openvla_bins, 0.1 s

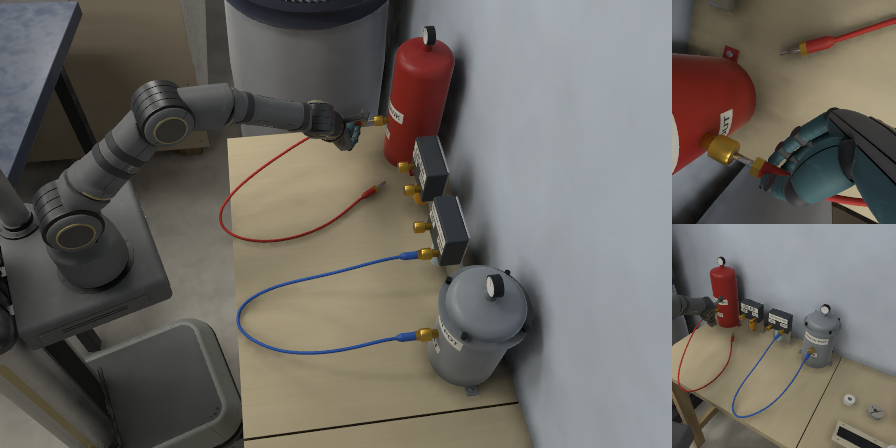R 45 -228 1391, 36 -58 73, 1 78 62, 9, tips 14 27 104, 18 48 105, 2 49 105. Base. Camera 1130, 3 -57 -82

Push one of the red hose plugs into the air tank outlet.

130 128 128 128 128 128 0 128 128 128 128 128 128 128 128 128 128 128 128
